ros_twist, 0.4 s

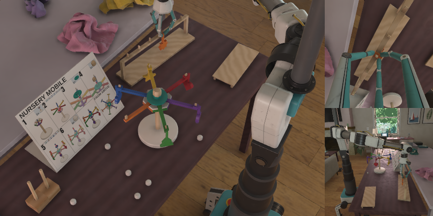R 659 -419 129, 4 -1 -100, -97 25 -4, 15, tips 0 -21 199, 8 6 199, -9 6 199. Base. Camera -123 904 1574, 31 -52 -79, -86 -50 -1

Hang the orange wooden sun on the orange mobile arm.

twist: {linear: {x: -0.001, y: 0.000, z: 0.028}, angular: {x: 0.00, y: 0.00, z: 0.00}}
gripper: {position: 0.000}
thumb: {thumb_x: 0.000, thumb_y: 0.003, thumb_z: -0.003}
index: {index_x: -0.001, index_y: -0.002, index_z: 0.000}
middle: {middle_x: 0.003, middle_y: 0.000, middle_z: 0.000}
cmd_vel: {linear: {x: 0.000, y: 0.000}, angular: {z: 0.000}}
